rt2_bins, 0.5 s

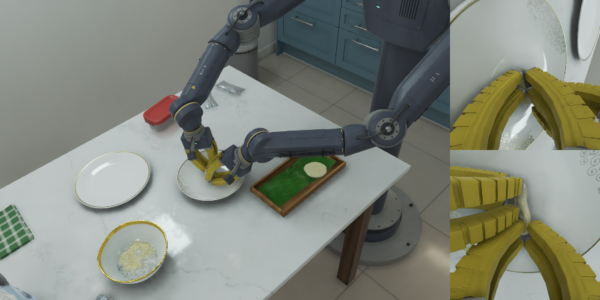R 744 -183 20, -9 15 -98, 67 -72 -18, 0. L 766 -132 22, 50 -53 -68, 42 -54 73, 3. Camera 1169 663 986, -37 -62 -69, -80 59 -10

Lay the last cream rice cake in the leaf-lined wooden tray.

0 130 126 128 128 128 126 255 128 128 128 128 128 128 242
